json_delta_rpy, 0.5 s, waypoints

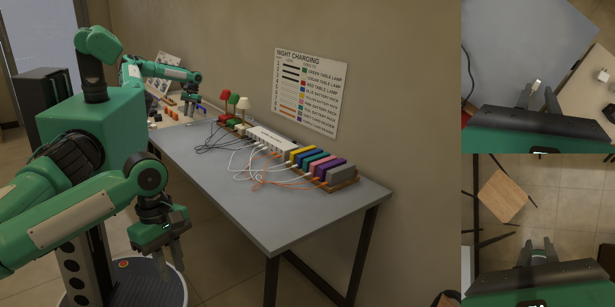R 427 -484 217, 21 -14 -97, -57 -82 0, 25. L 132 788 66, -13 -33 -94, -93 37 0, 29. Base. Camera 604 -952 723, -12 88 -45, 99 13 1

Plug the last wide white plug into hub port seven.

{"right": {"position": {"x": 0.1, "y": -0.2, "z": -0.2}}, "left": {"position": {"x": 5.0, "y": 0.7, "z": -25.0}, "rotation": {"roll": 0.3, "pitch": 0.1, "yaw": -16.8}}, "base": {"forward": -0.1, "left": 0.0, "turn_left": 0.0}}
